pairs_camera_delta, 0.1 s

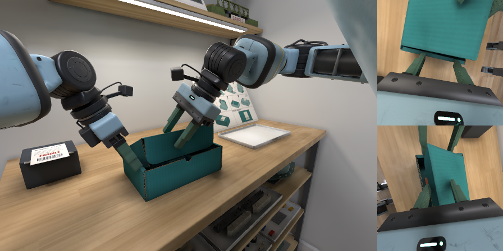R -37 26 436, -56 79 25, -56 -58 59, 48. L -139 77 409, 36 79 49, 61 20 -77, 69. Base. Camera 1086, -1 -96 -26

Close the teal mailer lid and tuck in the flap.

R: position x=+5 y=+17 z=+2 rotation rx=+2.6 ry=+0.1 rz=+1.1 grip=+17 | L: position x=+0 y=+9 z=+3 rotation rx=+0.0 ry=-0.2 rz=+1.0 grip=+1 | base forward=+0 left=+0 turn_left=+0.0
